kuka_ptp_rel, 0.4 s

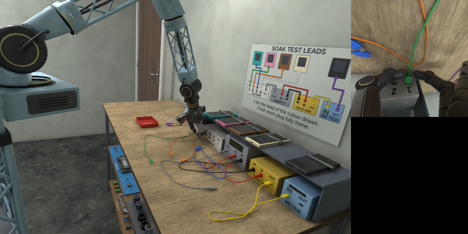R joints 18 53 1 105 64 7 -148, 762 -183 35, 34 3 -94, 35 92 15, 16, tips 0 -21 158, 30 125 157, 0 19 160, -30 125 157. Torso joints 621. Base. Camera -139 -821 489, 71 63 -32, 68 -73 7

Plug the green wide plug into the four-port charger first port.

PTP_REL {A1 0.04, A2 0.40, A3 0.11, A4 -0.36, A5 -0.07, A6 -0.10, A7 0.05}
GRIP(3.6)
SET_thumb({thumb_x 0.0, thumb_y 2.0, thumb_z -0.1})
SET_middle({middle_x 0.0, middle_y -6.7, middle_z 0.1})
